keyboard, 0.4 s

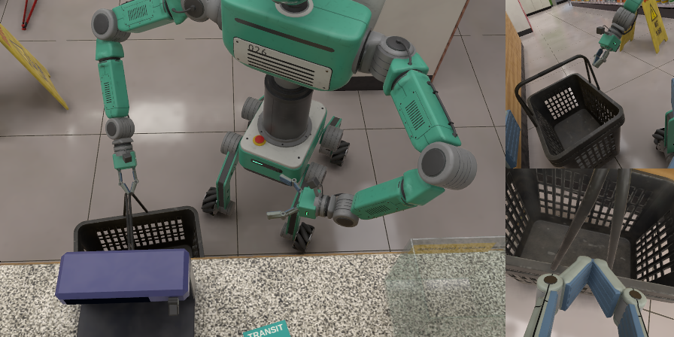R -382 1533 896, 15 59 -80, -98 0 -19, 0. L 89 1316 760, -94 15 29, 30 5 95, 116. Base. Camera 1888, 2 84 54, 100 -2 0

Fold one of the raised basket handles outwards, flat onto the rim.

R> d5 f27 s30
